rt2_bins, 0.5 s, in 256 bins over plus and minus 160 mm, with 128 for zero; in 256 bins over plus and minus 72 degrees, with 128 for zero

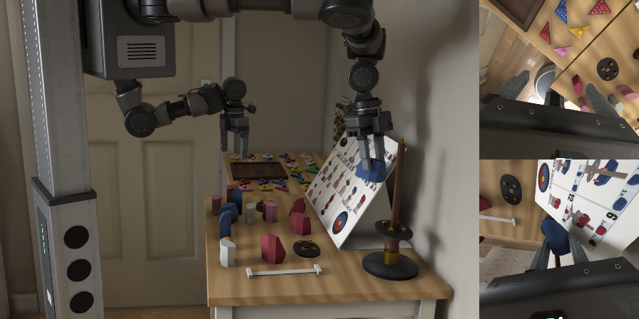R 505 -478 228, 4 -21 -98, 100 1 4, 37. L 451 75 142, 0 0 -100, 0 -100 0, 110. Base. Camera -397 -1294 556, 52 81 -26, 84 -53 1

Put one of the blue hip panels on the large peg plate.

0 134 74 120 123 114 86 183 128 128 128 128 128 128 0 128 128 128
